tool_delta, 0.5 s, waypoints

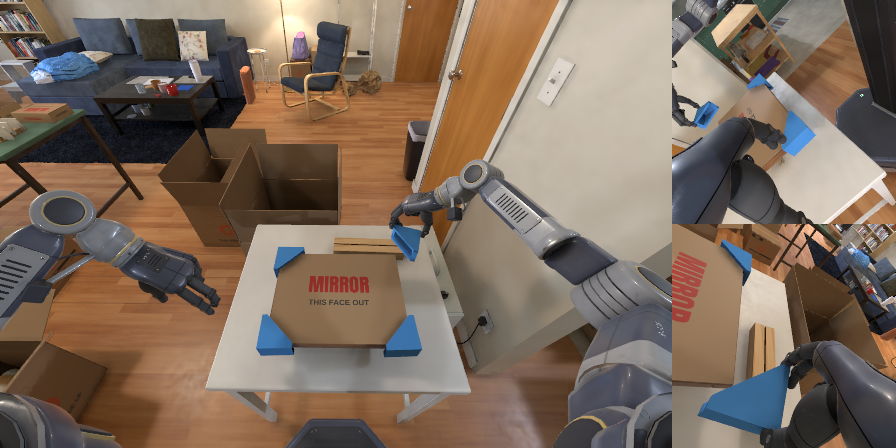R 212 531 493, 0 100 -1, -88 0 47, 62, tips 14 8 124, 24 95 125, 6 75 124, -10 43 56, -22 42 51. L -300 469 237, 0 100 0, -98 0 17, 92, tips 15 6 125, 23 -100 126, 7 -101 126, -10 -40 66, -21 -39 59. Base. Head 0 46. Camera 707, 0 72 70, 100 0 0

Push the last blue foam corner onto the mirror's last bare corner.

R489521546500500464486t503522498i498478500m500501500r500500500l501499500 L500500500500500500499t500500500i500500500m500500500r500500500l501500500 B500500500
